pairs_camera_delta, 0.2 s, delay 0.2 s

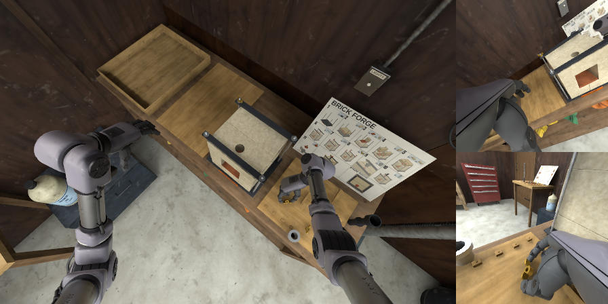R 265 216 891, 3 76 65, -99 -5 11, 20, tips 14 22 125, 23 71 126, 5 43 69, -11 41 62, -27 38 56. L -271 -7 619, 0 36 93, -50 81 -32, 96, tips 15 25 117, 27 -118 116, 5 -119 117, -17 -119 114, -42 -113 95. Base. Head 0 68. Camera 934, 0 -37 -93

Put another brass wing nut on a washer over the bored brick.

R: position x=+0 y=+2 z=+2 rotation rx=+0.1 ry=+0.0 rz=+0.0 grip=-8 thumb thumb_x=+1 thumb_y=+6 thumb_z=-1 index index_x=+0 index_y=-6 index_z=-1 middle middle_x=+0 middle_y=+0 middle_z=+0 ring ring_x=+0 ring_y=+0 ring_z=+0 little little_x=+0 little_y=+0 little_z=+0 | L: position x=+0 y=+0 z=+0 thumb thumb_x=+0 thumb_y=+0 thumb_z=+0 index index_x=+0 index_y=-1 index_z=-1 middle middle_x=+0 middle_y=-1 middle_z=+1 ring ring_x=+0 ring_y=+0 ring_z=+0 little little_x=+0 little_y=-2 little_z=-1 | base forward=+0 left=+0 turn_left=+0.0
